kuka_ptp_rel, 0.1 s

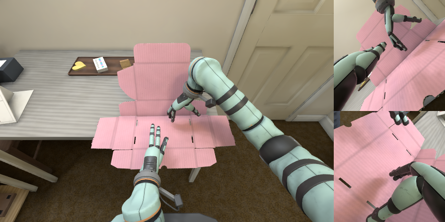R joints 56 22 -29 89 102 -126 6, 495 -69 861, -1 -31 -95, -1 95 -31, 81, tips 13 -10 103, 18 89 104, 3 90 105. L joints 2 9 -55 133 -26 -91 74, 356 35 851, 50 0 -86, -86 0 -50, 25, tips 46 -87 62, 22 -121 81, 3 -129 86. Torso joints 218. Base. Head 0 43. Camera 155 0 1334, 61 0 -79, 0 -100 0

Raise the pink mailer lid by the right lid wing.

; hold
